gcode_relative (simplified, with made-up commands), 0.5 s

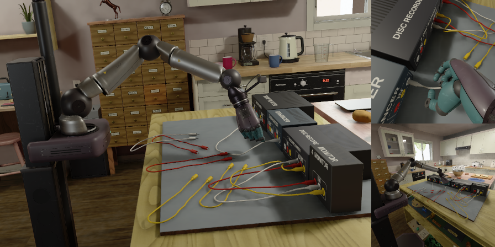R 727 -113 67, 43 28 -86, -5 -94 -33, 11, tips 17 29 106, 18 66 108, 6 44 74, -10 41 65, -22 39 58. Base. Camera 419 -1499 547, 3 96 -28, 100 -5 -8

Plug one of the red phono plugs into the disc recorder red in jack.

G91 G1 X-94.3 Y-35.0 Z-6.6 A-11.6 B0.2 C6.9 S10.7
M100 (ring) -0.1 -0.9 1.1
M100 (little) -0.2 -0.1 1.2
